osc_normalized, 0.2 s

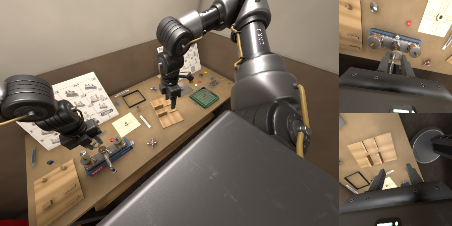R 399 -301 233, 0 0 -100, -96 27 0, 57. L 460 70 176, 0 0 -100, -1 -100 0, 30. Base. Camera 107 -49 643, 47 -40 -79, -65 -76 0

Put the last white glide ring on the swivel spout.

[0.000, 0.000, 0.000, 0.000, 0.000, 0.000, -0.04, -0.002, -0.001, -0.009, 0.000, 0.000, 0.000, 0.62, 0.000, 0.000, 0.000]
